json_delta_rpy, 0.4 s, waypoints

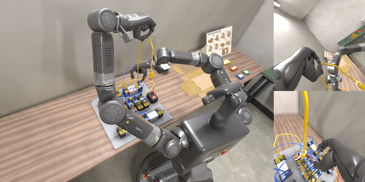R 467 199 1136, -19 23 -96, 77 64 0, 43, tips 15 18 124, 24 76 125, 6 77 125, -10 40 66, -21 39 59. L 358 234 1507, 15 -56 -82, -21 79 -58, 0, tips 18 -38 107, 19 -52 108, 6 -45 63, -10 -43 56, -22 -42 51. Base. Camera -169 534 1863, 57 -31 -76, -37 -92 10

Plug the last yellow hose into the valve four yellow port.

{"right": {"position": {"x": -56.3, "y": 47.2, "z": 1.2}, "rotation": {"roll": -3.8, "pitch": -1.6, "yaw": -0.1}, "grip": 0.44, "thumb": {"thumb_x": 0.0, "thumb_y": 0.7, "thumb_z": 0.0}, "index": {"index_x": 0.0, "index_y": -1.5, "index_z": 0.0}, "middle": {"middle_x": 0.0, "middle_y": -0.6, "middle_z": 0.0}, "ring": {"ring_x": -0.7, "ring_y": -0.1, "ring_z": 0.0}, "little": {"little_x": -0.1, "little_y": 0.2, "little_z": 0.8}}, "left": {"position": {"x": -0.9, "y": 0.9, "z": 0.2}, "thumb": {"thumb_x": 0.9, "thumb_y": -8.2, "thumb_z": -4.7}, "index": {"index_x": 1.6, "index_y": 7.9, "index_z": -4.8}, "middle": {"middle_x": 0.0, "middle_y": 0.5, "middle_z": 0.4}, "ring": {"ring_x": -0.1, "ring_y": 0.4, "ring_z": 0.1}, "little": {"little_x": 0.6, "little_y": 0.8, "little_z": 0.6}}, "base": {"forward": 0.0, "left": -0.1, "turn_left": 0.0}}
